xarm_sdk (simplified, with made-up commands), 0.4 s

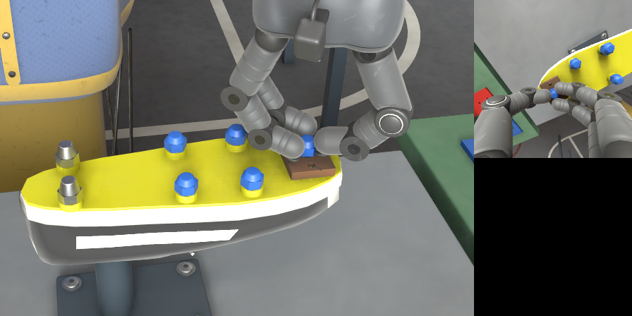R 550 336 178, 0 0 -100, -48 -88 0, 2, tips 0 -14 158, 15 12 161, -15 9 160. Camera 1050 174 568, -77 16 -61, 17 99 4
arm.set_servo_cartesian([550.1, 336.3, 177.8, 179.8, 0.1, -28.4])
arm.set_gripper_position(13)
arm.move_thumb(0.0, -14.5, 158.4)
arm.move_index(15.2, 11.7, 160.7)
arm.move_middle(-15.2, 9.2, 159.7)

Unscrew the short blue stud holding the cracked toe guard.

arm.set_servo_cartesian([548.4, 336.2, 176.8, 179.8, 0.3, 10.4])
arm.set_gripper_position(0)
arm.move_thumb(0.0, -10.5, 156.7)
arm.move_index(15.2, 6.9, 158.3)
arm.move_middle(-15.2, 6.8, 158.4)
